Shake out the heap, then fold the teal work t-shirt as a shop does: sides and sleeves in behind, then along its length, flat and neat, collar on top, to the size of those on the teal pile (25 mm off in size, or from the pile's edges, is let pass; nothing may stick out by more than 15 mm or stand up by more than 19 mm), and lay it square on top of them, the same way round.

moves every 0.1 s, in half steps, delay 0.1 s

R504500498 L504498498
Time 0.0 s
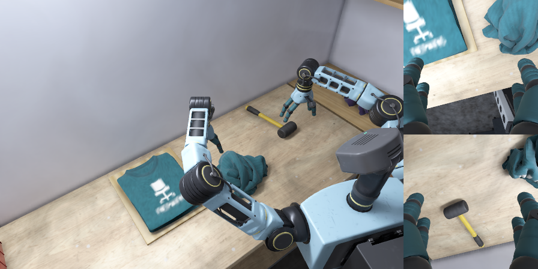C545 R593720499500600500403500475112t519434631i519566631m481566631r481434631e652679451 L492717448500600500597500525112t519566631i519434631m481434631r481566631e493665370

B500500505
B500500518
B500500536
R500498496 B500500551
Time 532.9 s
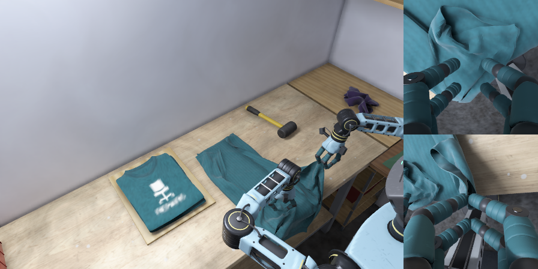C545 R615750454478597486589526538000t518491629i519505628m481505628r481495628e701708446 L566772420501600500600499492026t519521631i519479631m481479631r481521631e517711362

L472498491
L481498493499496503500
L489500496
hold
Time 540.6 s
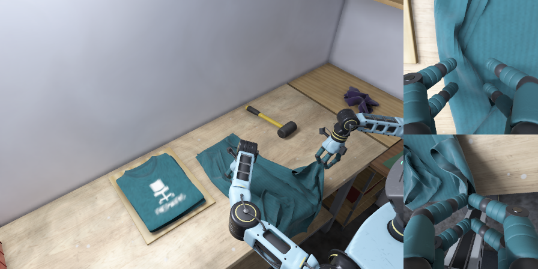C545 R615750454478597486589526538000t518491629i519505628m481505628r481495628e701708446 L526768454488598517582500558033t519525631i519475631m481475631r481525631e523710368

L502510486494474496500
L502514486494474496500
L501516488494474496500i500501500m500501500r500499500
L501520488494474496500
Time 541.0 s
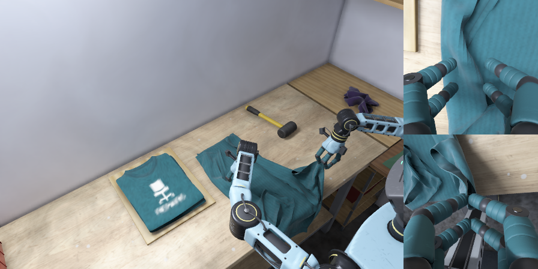C545 R615750454478597486589526538000t518491629i519505628m481505628r481495628e701708446 L527770452488599512573501569033t519525631i519475631m481475631r481525631e524711369

L502522490494472496500t500499500
L502526490494472496500
L501528493494472496500
L501530493494474496500
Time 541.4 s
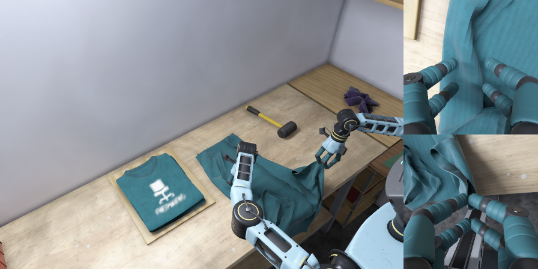C545 R615750454478597486589526538000t518491629i519505628m481505628r481495628e701708446 L527773450489599506561502579032t519524631i519476631m481476631r481524631e525713370

L500534496495474498500
L500544496497482497500
L500552496497488499500
L500548496
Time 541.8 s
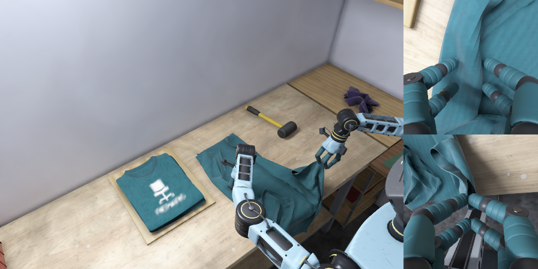C545 R615750454478597486589526538000t518491629i519505628m481505628r481495628e701708446 L527779450490600501549504587032t519524631i519476631m481476631r481524631e528716373

L500538496
L498522496
hold
hold
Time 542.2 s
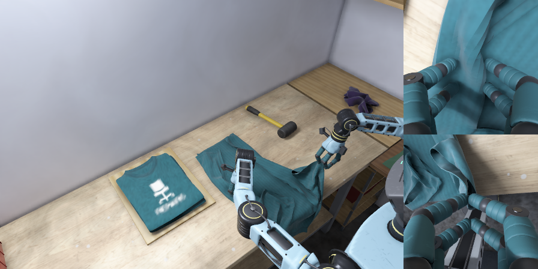C545 R615750454478597486589526538000t518491629i519505628m481505628r481495628e701708446 L527786450491600500547504588032t519524631i519476631m481476631r481524631e530719373

hold
Lt500499500i500501500m500501500r500499500
Lr500498500
L501500497t500497500i500503500m500503500r500497500
L502500499t500495499i500506499m500506499r500494499
Lt500490497i500514496m500514496r500486496
L503500501t500484494i500524491m500524491r500476491
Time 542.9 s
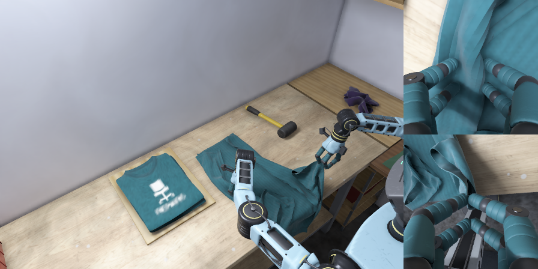C545 R615750454478597486589526538000t518491629i519505628m481505628r481495628e701708446 L527787450490600500547504588026t519521631i519478631m481478631r481522631e530719374

L503500501t500483493i500526488m500526488r500474488
L503500503502500499500t500485493i500523488m500523488r500477488
Lt500488495i500518491m500519490r500482490
L503500501t500484493i500522487m500524486r500477486
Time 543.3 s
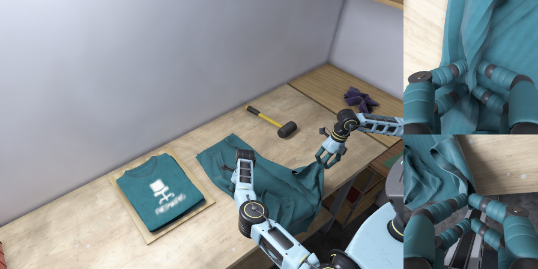C545 R615750454478597486589526538000t518491629i519505628m481505628r481495628e701708446 L527787451491600500547504588001t519510627i519493627m481491627r481508627e531719374

L503500501i500523486m500525486r500476486
Lt500483492i500524485m500525485r500475485
L502500499m500525485
L502500499i500525485
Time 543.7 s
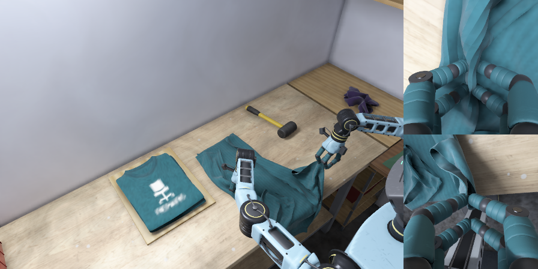C545 R615750454478597486589526538000t518491629i519505628m481505628r481495628e701708446 L528787451491600501547504588001t519510628i519493627m481492628r481508627e532720375

Lt500483491m500526484
hold
Lr500474484
hold
hold
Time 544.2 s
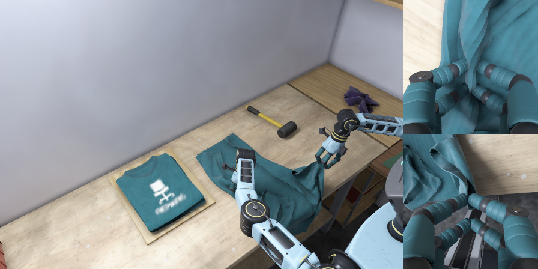C545 R615750454478597486589526538000t518491629i519505628m481505628r481495628e701708446 L528787452491600501547504588001t519510628i519493628m481491628r481508628e532720375

Lt500482491
hold
Li500525484
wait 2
L501496497501504502500
L501490497501508502500
L501480497499514503500
L501474497496518502500
L501474497495522503500
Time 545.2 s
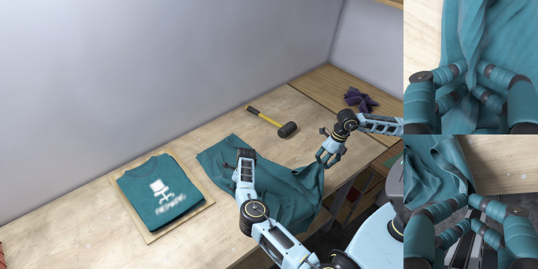C545 R615751454478597486589526538000t518491629i519505628m481505628r481495628e701708446 L528785452490599501551504586001t519510628i519493628m481491628r481508628e532719375

L501480497495524503500
L503486497495524503500
L505490496496524502500
L507492497496526502500
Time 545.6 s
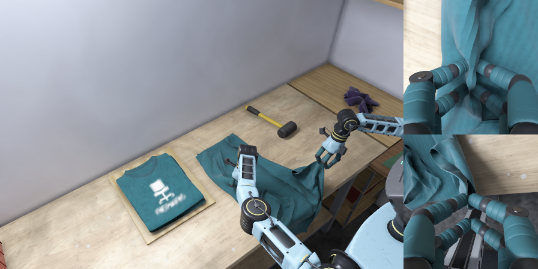C545 R615750454478597486589526538000t518491629i519505628m481505628r481495628e701708446 L528782452488599499562508578001t519510628i519493628m481491628r481508628e532717376

L507494497496526502500
L510496498495526503500
L512496497494524501500
L514496496494524501500
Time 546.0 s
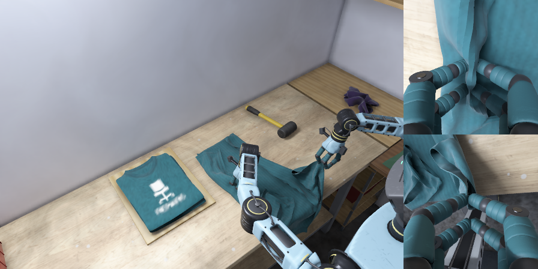C545 R615750454478597486589526538000t518491629i519505628m481505628r481495628e701708446 L530781452487599499573511568001t519509628i519493628m481491628r481508628e533717376

L514496496494524501500
L512498497496520502500
L510498498498514501500
hold
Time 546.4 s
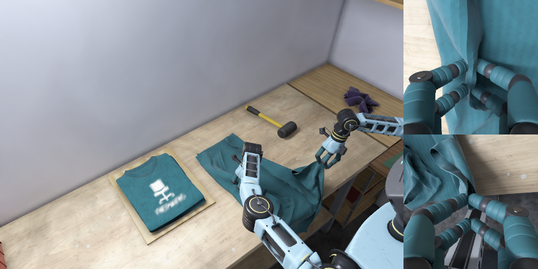C545 R615750454478597486589526538000t518491629i519505628m481505628r481495628e701708446 L532781452486599497581513557001t519509628i519493628m481491628r481508628e534716377

L503500497500504500500
L500500496
hold
hold
hold
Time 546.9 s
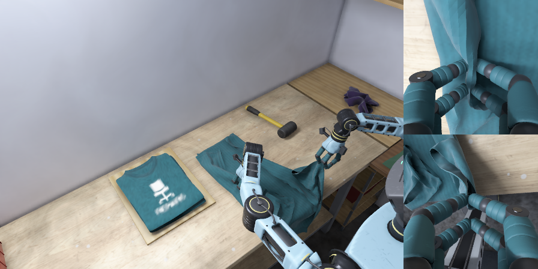C545 R615750454478597486589526538000t518491629i519505628m481505628r481495628e701708446 L532781452486599497582513555001t519509628i519493628m481491628r481508628e535716377

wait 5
L498500496
L498502496
L497506497
L496508495
L494510496
L494510496498500501500
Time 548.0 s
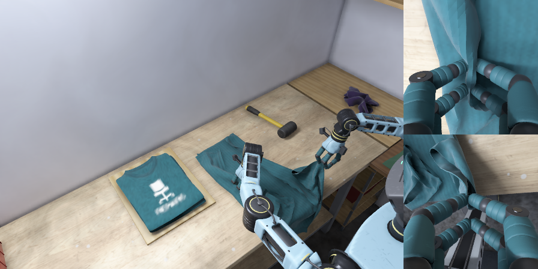C545 R615750454478597486589526538000t518491629i519505628m481505628r481495628e701708446 L532782452486599497582513555001t519509628i519493628m481491628r481508628e535717377

L494512496i500525485r500475485
Lt500484492i500524486m500525486r500476486
L498506496t500486494i500520489m500521489r500480489
Lt500491496i500514493m500515493r500486493
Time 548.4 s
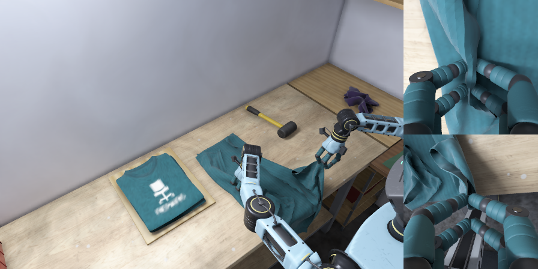C545 R615750454478597486589526538000t518491629i519505628m481505628r481495628e701708446 L531784452486599496582514555001t519509628i519493628m481491628r481508628e536718378

Lt499493497i500511495m500512494r500489495
L501498497t499496499i500507497m500507497r500493497
L504498498t500505501i500496501m500496501r500504501
Lt500510502i500488502m500489502r500511502
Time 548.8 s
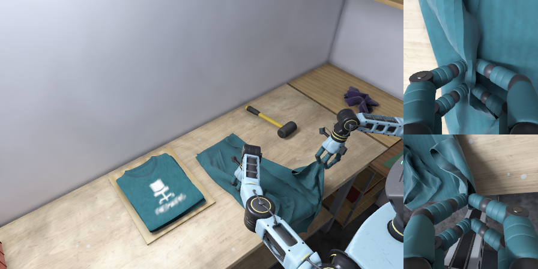C545 R615750454478597486589526538000t518491629i519505628m481505628r481495628e701708446 L531785452486599496582514555002t519510629i519492628m481491629r481508628e536718378

L504498498t500511502i500487503m500488502r500512503
L504496498t500509501i500488502m500488502r500512502
L504492498t500505501m500493501r500507501
L503480497m500497500
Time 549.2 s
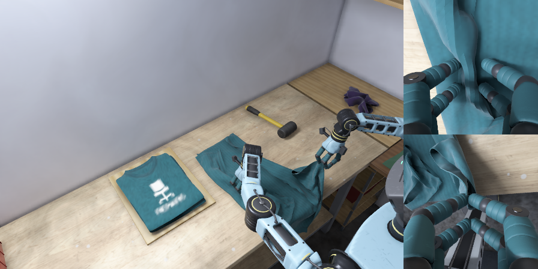C545 R615750454478597486589526538000t518491629i519505628m481505628r481495628e701708446 L532784452486599496582514555026t519521631i519479631m481479631r481520631e537718378

L503468497m500499500
L505456496
L505450497
L507452497
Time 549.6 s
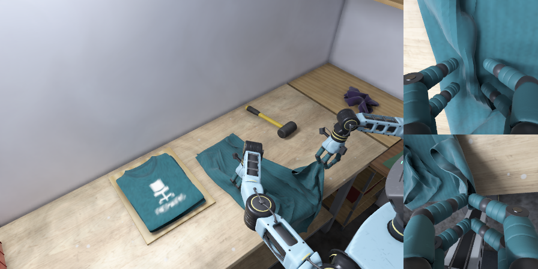C545 R615750454478597486589526538000t518491629i519505628m481505628r481495628e701708446 L532779453485599497582514555029t519523631i519477631m481477631r481523631e536716378

L509458496
L515466493501510497500
L522474490503520492500t500501500m500499500r500501500
L533480485504528489500
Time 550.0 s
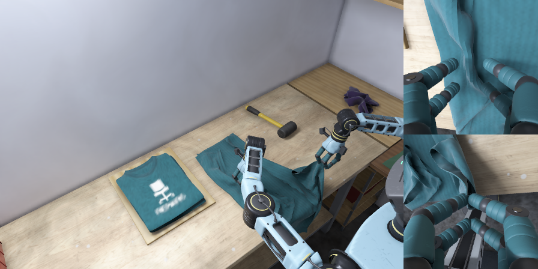C545 R615751454478597486589526538000t518491629i519505628m481505628r481495628e701708446 L534773452486599497584513553030t519523631i519477631m481477631r481523631e535713378

L544484480503532488500
L557484476502534486500
L567486474502534486500i500499500
L573486471502532486500
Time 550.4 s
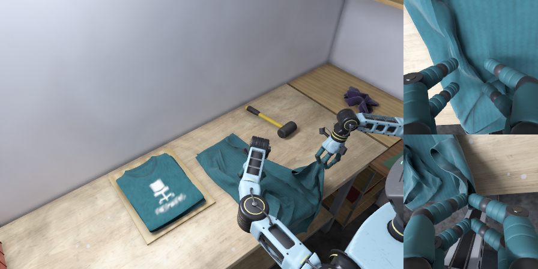C545 R615750454478597486589526538000t518491629i519505628m481505628r481495628e701708446 L542770450493600501593506537031t519524631i519477631m481477631r481523631e530711374

L574490468503532488500
L574490468502532486500
L571494467502534486500m500499500r500501500
L566496467501534488500
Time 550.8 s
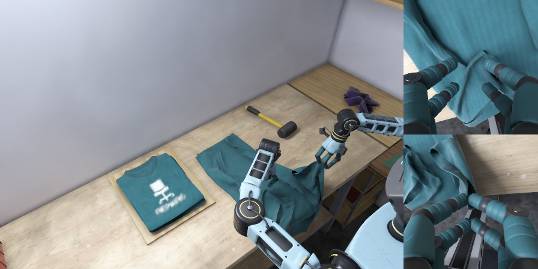C545 R615750454478597486589526538000t518491629i519505628m481505628r481495628e701708446 L554768445500600504598499519031t519524631i519476631m481477631r481524631e527711371

L562498467502534490500
L557500470502534495500
L554504469503534497500e496498495
L552508470503534497500
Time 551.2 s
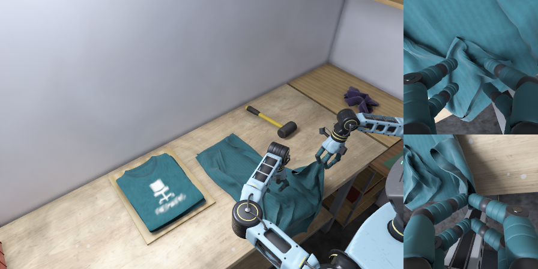C545 R615750454478597486589526538000t518491629i519505628m481505628r481495628e701708446 L565768440505600504600495499031t519524631i519476631m481476631r481524631e525712370

L549510469504534498500
L546512470504532498500
L542514472504530498500
L535514475504526498500
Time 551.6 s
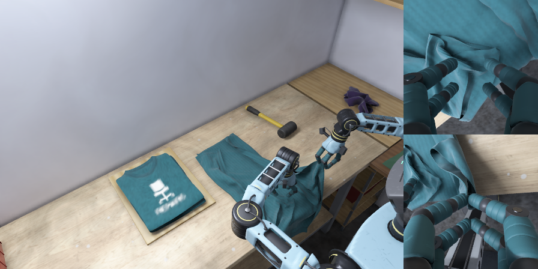C545 R615750454478597486589526538000t518491629i519505628m481505628r481495628e701708446 L573770435507600505598494480031t519524631i519476631m481476631r481524631e525712370

L529512476502522499500
L524510480502518499500
L518508483502514499500
L514506487502510499500
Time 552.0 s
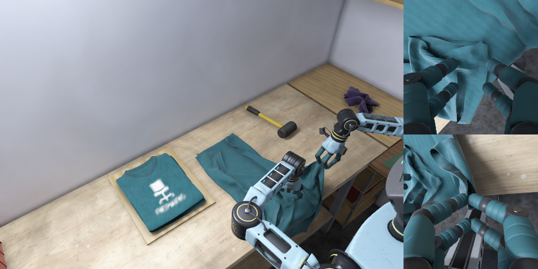C545 R615750454478597486589526538000t518491629i519505628m481505628r481495628e701708446 L578772432508600506594495468031t519524631i519476631m481476631r481524631e525713370

L507504492500508500500
L504502494499504498500
hold
hold
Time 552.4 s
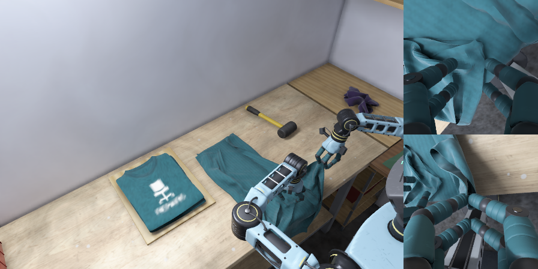C545 R615750454478597486589526538000t518491629i519505628m481505628r481495628e701708446 L579773431508599506593494464031t519524631i519476631m481476631r481524631e525714370

hold
hold
hold
L499498498
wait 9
L501500497501498502500
L501500497501496502500m500501500r500499500
L505502496501492502500
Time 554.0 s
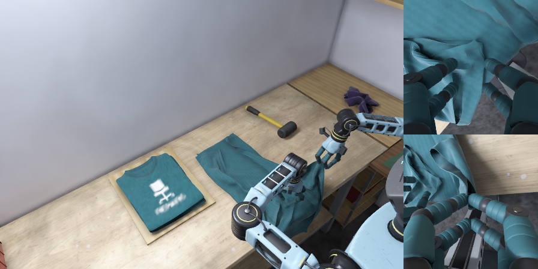C545 R615750454478597486589526538000t518491629i519505628m481505628r481495628e701708446 L579773431509599506593494464031t519524631i519476631m481476631r481524631e525714370

L507504497501490502500t500498500i500501500
L508508498500486504500t500499500m500501500r500499500
L508512498500486504500t500499500r500499500
L508516498500484504500t500499500i500501500m500501500r500498500
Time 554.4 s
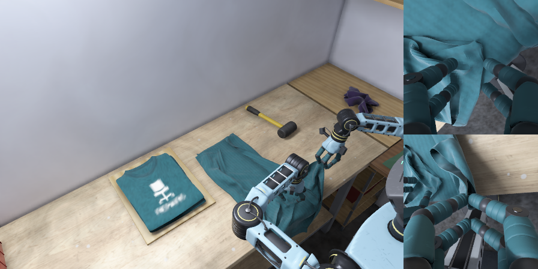C545 R615750454478597486589526538000t518491629i519505628m481505628r481495628e701708446 L580774431507600506595495469030t519523631i519477631m481477631r481524631e525714370

L507520497502484504500r500499500
L509522496502484504500t500495499i500506499m500506499r500494499
L510524498500486504500t500499500i500501500m500501500r500499500
L510526498500486504500t500496499i500505499m500505499r500494499
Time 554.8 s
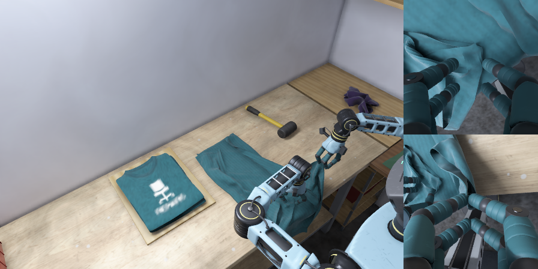C545 R615750454478597486589526538000t518491629i519505628m481505628r481495628e701708446 L581777431504600507598498478027t519521631i519478631m481478631r481522631e527715372

L508528498500488504500t500501500i500499500m500499500r500501500
L508534498
L508538498
L505534497
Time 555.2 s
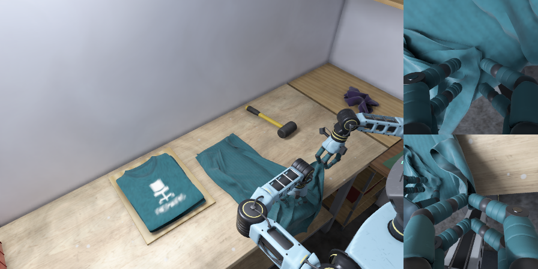C545 R615750454478597486589526538000t518491629i519505628m481505628r481495628e701708446 L583782431501600507599500485023t519520631i519480630m481480630r481519631e529716373

L503526497
L501514497
hold
hold
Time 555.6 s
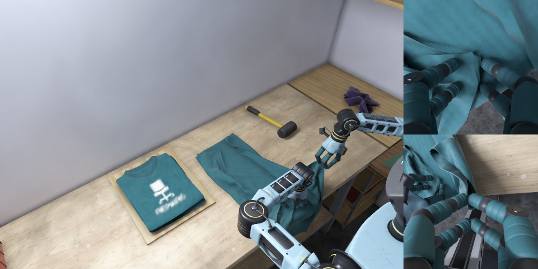C545 R615750454478597486589526538000t518491629i519505628m481505628r481495628e701708446 L584787431501600507599500485025t519520631i519479631m481479631r481521631e530719374

hold
Lt500498500i500502500m500502500r500497500
L501500497t500495499i500507498m500508498r500492498
Lt500489497i500516495m500516495r500484495
L503500497t500483493i500525489m500525489r500475489
L503500497t500481491i500527486m500527486r500473485
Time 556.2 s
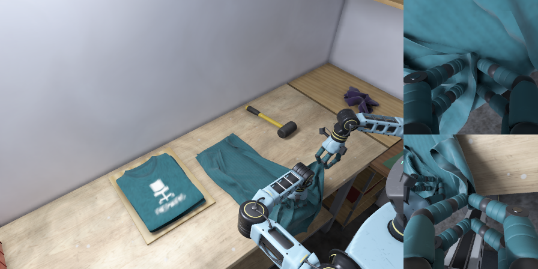C545 R615751454478597486589526538000t518491629i519505628m481505628r481495628e701708446 L584787431501600507599500485008t519513629i519488628m481488628r481511628e530719374

L505500496502498499500t500488495i500518492m500519491r500481491
Lt500486494i500519490m500521489r500479489
L503500497r500479488
Lt500483491i500522487m500525485r500475485
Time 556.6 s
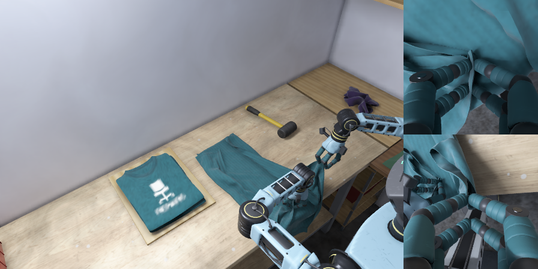C545 R615750454478597486589526538000t518491629i519505628m481505628r481495628e701708446 L585787431501600507599500486000t519510628i519494627m481491628r481507628e530719374

L503498497t500482491i500523486m500526484r500474484
hold
hold
L501500497i500524485r500474483
Lt500481490m500527483
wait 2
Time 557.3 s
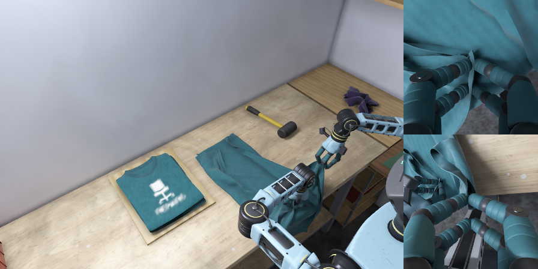C545 R615750454478597486589526538000t518491629i519505628m481505628r481495628e701708446 L585787431501600507599500486000t519510629i519494627m481491628r481507628e531719374

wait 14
L501498497
L501496497
L499494498
L499490498
L498486496
L497480495
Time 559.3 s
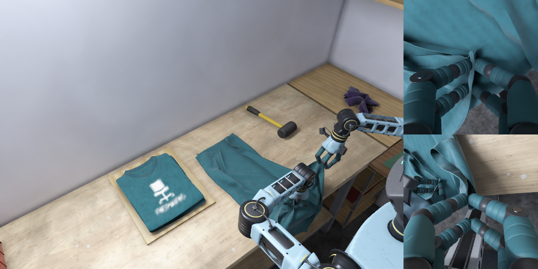C545 R615750454478597486589526538000t518491629i519505628m481505628r481495628e701708446 L585787431501600507599500486000t519510629i519494627m481491628r481507628e531719374

L495474494
L492468493499500498500
L489462490497496499500
L485456487496490500500
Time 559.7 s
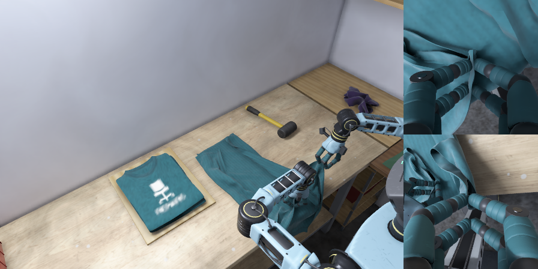C545 R615750454478597486589526538000t518491629i519505628m481505628r481495628e701708446 L585783431501600508599500486000t519510629i519494627m481491628r481507628e529717373

L481446482496484500500
L477440478494480501500
L470434474494478501500
L464430470494476501500
